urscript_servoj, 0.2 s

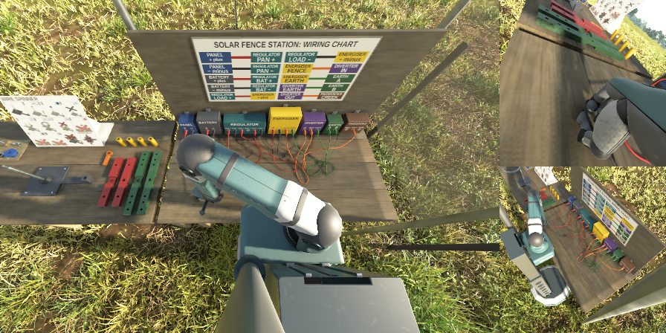R joints -65 65 116 -39 14, 240 439 0, -12 8 -99, 59 81 0, 0, tips 12 44 104, 20 45 106, 6 45 63. Torso joints 786. Base. Head 0 64. Camera 2 173 896, 44 0 -90, 0 -100 0
servoj([-1.1337, 1.1318, 2.0267, -0.6737, 0.2369])
rq_move(255)
set_thumb([0.012, 0.044, 0.104])
set_index([0.020, 0.045, 0.106])
set_middle([0.006, 0.045, 0.063])
set_torso([0.786])
set_base([0.000, 0.000, 0.0000])
set_head([0.0012, 1.1158])

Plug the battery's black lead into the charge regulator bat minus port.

servoj([-1.1536, 1.1362, 1.9908, -0.6435, 0.2369])
set_thumb([0.019, 0.048, 0.102])
set_index([0.021, 0.042, 0.103])
set_base([0.000, 0.000, 0.0007])
